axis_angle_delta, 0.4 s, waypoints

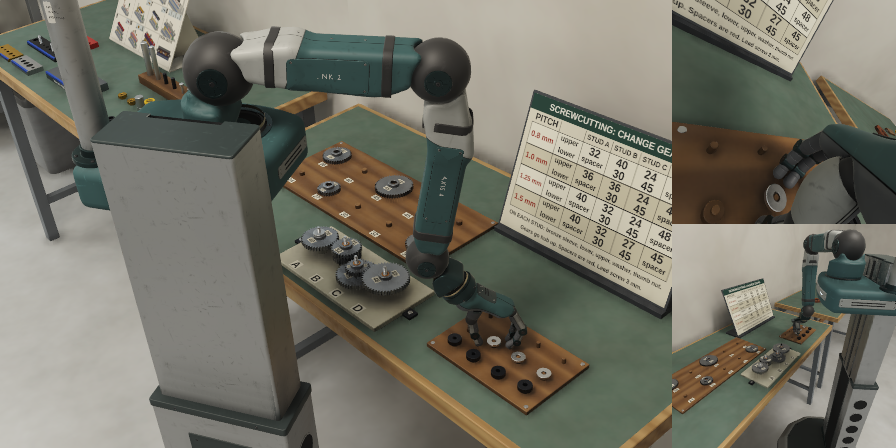R 185 -409 15, 0 -2 -100, 26 -97 2, 40, tips 15 19 124, 23 74 125, 6 75 125. Base. Camera -1077 -696 1173, 75 35 -56, 36 -93 -9

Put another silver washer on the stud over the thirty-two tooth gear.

position: 0.0 0.0 0.0; rotation: -0.20 -0.81 0.56 0.2; gripper: 2.5; thumb: 0.0 0.8 0.0; index: 0.0 -0.7 0.0; middle: 0.0 -0.8 0.0
base: 0.0 0.0 0.0
